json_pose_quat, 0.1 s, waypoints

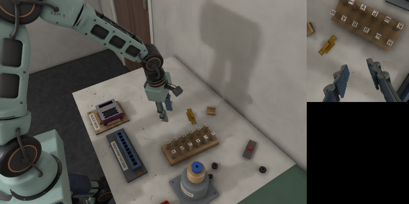R 512 93 139, 18 1 -98, -70 -70 -14, 44. Base. Camera 275 -428 779, 23 66 -71, 92 -39 -6
{"arm": {"position": [0.512, 0.093, 0.139], "rotation": [0.042, -0.919, 0.383, -0.083], "gripper": 0.044}, "base": [0.000, 0.000, 0.000]}

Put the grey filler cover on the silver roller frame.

{"arm": {"position": [0.551, 0.058, 0.139], "rotation": [0.046, -0.939, 0.324, -0.107]}, "base": [0.000, 0.000, 0.001]}
